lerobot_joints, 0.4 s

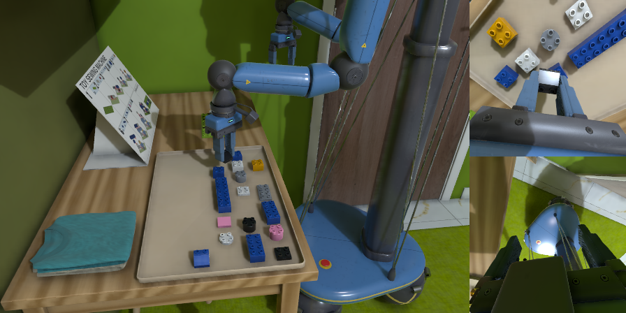R joints 12 -15 127 0 -112 27, 326 -266 158, 0 0 -100, -63 -78 0, 94. L joints 17 -1 97 0 -97 -48, 418 322 71, 0 1 -100, 51 86 1, 30. Torso joints 748. Base. Camera 194 1153 574, 20 -84 -51, -98 -22 -2
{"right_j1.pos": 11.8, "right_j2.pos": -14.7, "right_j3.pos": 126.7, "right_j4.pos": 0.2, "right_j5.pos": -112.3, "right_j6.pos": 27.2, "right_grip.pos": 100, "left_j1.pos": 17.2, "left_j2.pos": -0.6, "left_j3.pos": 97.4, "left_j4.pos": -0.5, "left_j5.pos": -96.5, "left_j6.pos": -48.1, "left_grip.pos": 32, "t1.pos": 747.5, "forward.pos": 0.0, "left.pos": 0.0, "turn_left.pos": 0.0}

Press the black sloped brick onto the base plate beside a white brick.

{"right_j1.pos": 11.9, "right_j2.pos": -14.7, "right_j3.pos": 126.7, "right_j4.pos": 0.3, "right_j5.pos": -112.3, "right_j6.pos": 27.2, "right_grip.pos": 100, "left_j1.pos": 1.6, "left_j2.pos": 1.1, "left_j3.pos": 95.2, "left_j4.pos": 0.0, "left_j5.pos": -95.9, "left_j6.pos": -20.2, "left_grip.pos": 2, "t1.pos": 747.5, "forward.pos": 0.0, "left.pos": -0.1, "turn_left.pos": 0.0}
